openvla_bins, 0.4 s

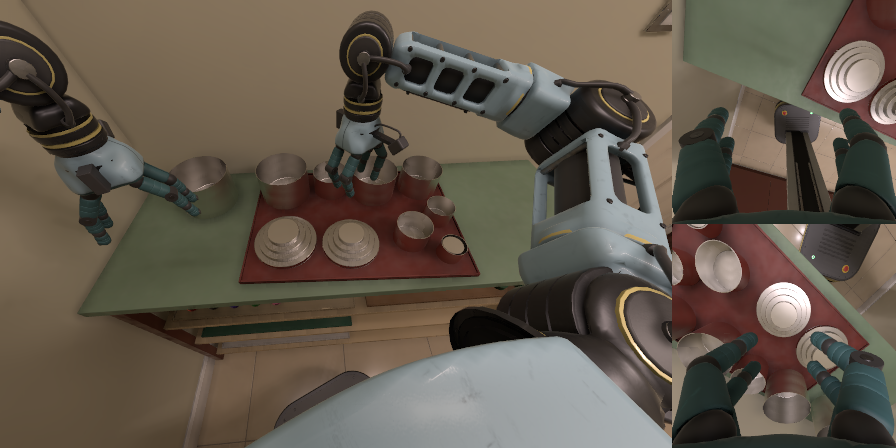R 41 -94 480, 0 63 78, -72 54 -43, 54, tips 18 -35 131, 19 35 131, -19 35 131, -19 -35 131. L -310 -14 390, 0 62 78, 89 -35 28, 112, tips 19 66 131, 19 -66 131, -19 -66 131, -19 66 131. Base. Camera 567, 0 -62 -78

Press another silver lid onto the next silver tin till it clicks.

128 139 142 128 128 128 162 128 119 128 128 136 128 128 137 128 128 119 128 128 128 128 128 128 128 255 128 128 128 128 128 128 128 128 128 128 128 128 128 128 128
